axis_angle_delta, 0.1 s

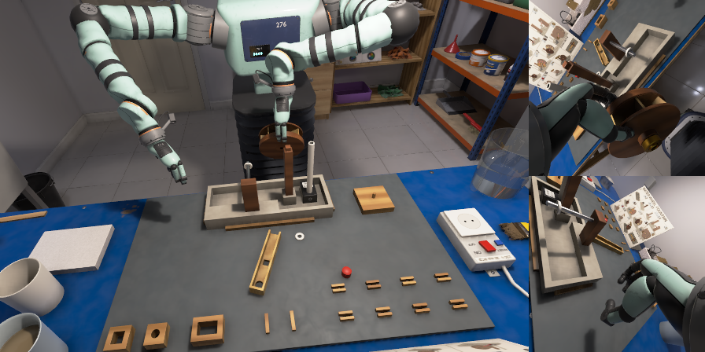R 500 -300 150, 0 0 -100, 82 57 0, 21, tips 13 16 91, 14 62 91, 5 37 62. L 349 -4 176, -35 4 -94, -93 8 35, 45, tips 13 -12 104, 19 -69 105, 4 -70 105. Base. Camera 1095 -73 650, -75 1 -66, 7 99 -7

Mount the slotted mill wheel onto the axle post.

right position: 0.0 0.0 0.0; rotation: -0.17 -0.98 0.05 0.1; gripper: 2.1; thumb: 0.0 0.0 0.0; middle: 0.0 0.0 0.0
left position: 0.9 -4.7 0.7; rotation: -0.07 -0.97 0.22 11.2; gripper: 3.0; thumb: 0.3 -3.2 -1.0; index: -0.2 2.4 -0.5; middle: 0.0 1.3 -0.3
